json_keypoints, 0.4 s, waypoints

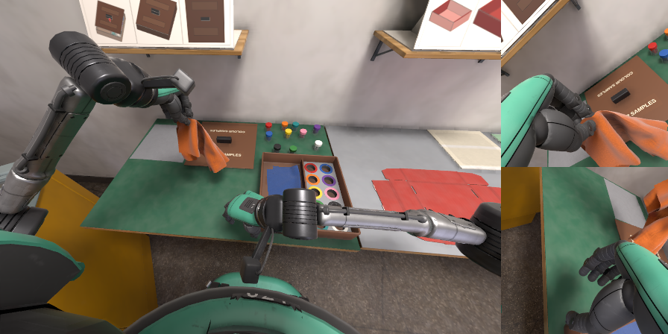R 265 58 125, -1 2 -100, 47 88 1, 50, tips 15 14 124, 21 79 125, 4 79 125, -12 80 122, -28 82 109. L 454 229 302, 18 1 -98, -98 -4 -18, 0, tips 18 -45 122, 22 -57 127, 4 -50 123, -13 -47 121, -27 -49 110. Base. Head 8 46. Camera 120 11 560, 62 10 -78, 14 -99 -1
{"right": {"points": [266.4, 56.5, 245.0, 249.0, 27.3, 124.7, 281.8, 89.3, 125.4], "thumb": [14.6, 14.2, 124.3], "index": [21.1, 79.1, 125.5], "middle": [4.0, 79.5, 125.3], "ring": [-12.4, 79.8, 121.7], "little": [-27.5, 81.5, 109.4]}, "left": {"points": [432.3, 228.3, 419.6, 443.9, 228.8, 299.7, 463.6, 229.7, 303.3], "thumb": [18.1, -45.1, 122.4], "index": [22.1, -57.2, 127.4], "middle": [3.9, -50.0, 123.4], "ring": [-12.6, -47.4, 121.4], "little": [-27.3, -48.8, 109.6]}, "base": [0.0, 0.0, 0.000], "head": [0.140, 0.803]}

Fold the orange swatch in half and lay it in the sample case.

{"right": {"points": [290.0, 44.6, 248.6, 261.2, 28.6, 128.0, 296.9, 88.8, 131.8], "thumb": [14.7, 13.9, 124.3], "index": [21.1, 79.3, 125.5], "middle": [4.1, 79.6, 125.2], "ring": [-12.4, 80.0, 121.7], "little": [-27.5, 81.7, 109.4]}, "left": {"points": [429.3, 230.9, 427.0, 442.0, 229.1, 307.2, 461.6, 227.5, 311.0], "thumb": [17.2, -58.4, 116.8], "index": [19.5, -38.4, 120.0], "middle": [4.3, -49.2, 122.9], "ring": [-12.6, -47.8, 121.4], "little": [-27.2, -49.2, 109.6]}, "base": [0.0, -0.1, 0.000], "head": [0.141, 0.803]}
